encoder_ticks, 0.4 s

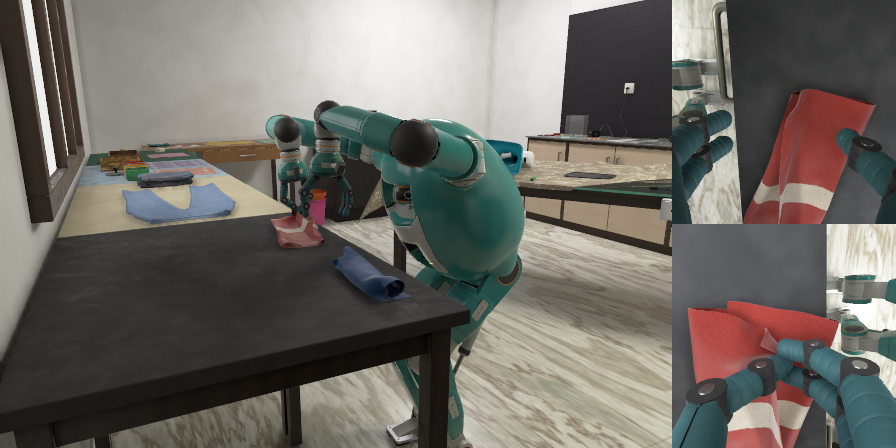R joints 123 62 -74 115 109 -91 -97, 426 -101 882, -10 0 -99, -99 3 10, 0, tips 0 -2 141, 12 3 143, -12 3 143. L joints 121 68 -63 121 -76 98 83, 432 131 924, 7 0 -100, 100 0 7, 84, tips 0 52 145, 12 -49 146, -12 -50 146. Torso joints 336. Base. Camera 889 1279 1188, -38 -90 -24, -92 39 -2
3449,2757,1201,3356,3284,1008,940,0,0,-2,141,12,3,143,-12,3,143,3420,2819,1330,3430,1184,3162,2992,84,0,52,145,12,-49,146,-12,-50,146,336,0,0,2048

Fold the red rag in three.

3458,2765,1200,3406,3256,1020,998,0,0,19,126,12,-15,133,-12,-14,134,3420,2819,1330,3430,1184,3162,2993,85,0,51,145,12,-49,146,-12,-50,146,336,0,0,2048
